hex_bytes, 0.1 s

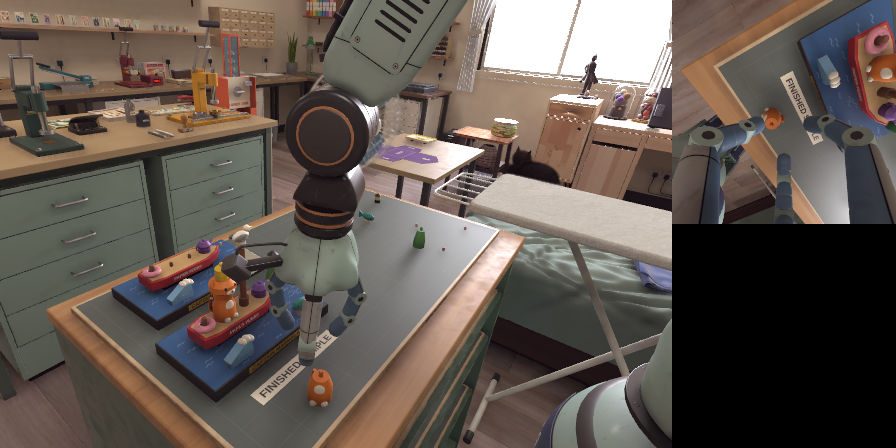R -11 326 365, -6 100 5, 5 -4 100, 51, tips 0 -33 147, 29 17 146, -29 17 147. Base. Camera 433, 3 44 90, 100 -6 0

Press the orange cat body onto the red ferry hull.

7D47E78938077EA80AA3F800800800800800800800800800800800800
